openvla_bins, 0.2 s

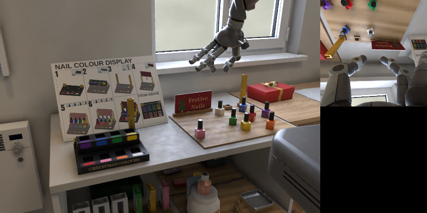R 252 -165 1136, -18 80 57, -92 7 -39, 38, tips 0 -32 176, 30 125 157, 0 29 178, -30 123 158. Camera 1260, -1 -94 -34

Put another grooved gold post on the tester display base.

159 122 148 141 126 133 63 128 128 128 128 128 128 128 128 128 128 128 128
